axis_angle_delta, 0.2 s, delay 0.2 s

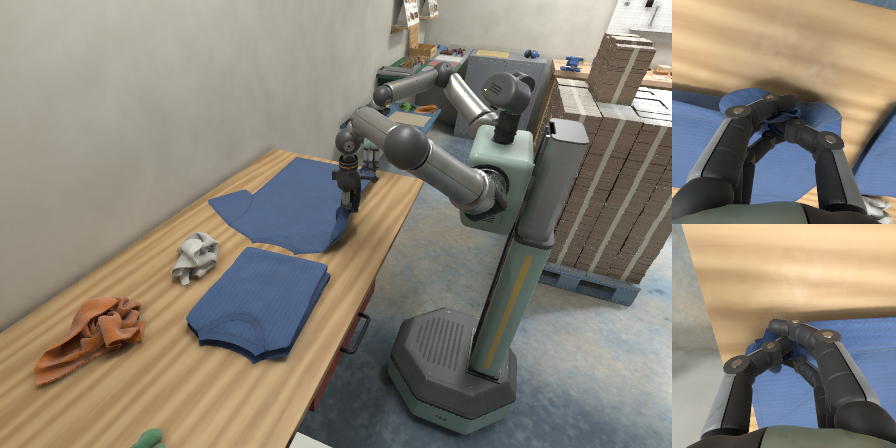R 521 -204 926, -9 7 -99, -7 99 7, 0, tips 0 1 140, 23 -7 140, 0 17 148, -23 -2 142. L 464 234 976, -5 -6 -100, -10 99 -6, 0, tips 0 -3 139, 23 4 141, 0 -18 149, -23 3 141. Base. Camera 102 1263 1635, 31 -77 -55, -92 -39 3

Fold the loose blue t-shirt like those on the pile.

right position: 3.2 0.2 0.3; rotation: -0.07 1.00 -0.05 8.2; thumb: 0.0 1.8 -1.2; index: 0.0 0.0 0.0; middle: 0.0 -2.5 -1.0; ring: 0.0 -0.5 -0.3
left position: 5.0 0.3 1.1; rotation: -0.05 1.00 0.08 4.0; thumb: 0.0 -1.6 -1.1; index: 0.0 0.3 -0.1; middle: 0.0 2.7 -1.1; ring: 0.0 0.3 -0.2
base: 0.0 0.0 0.0
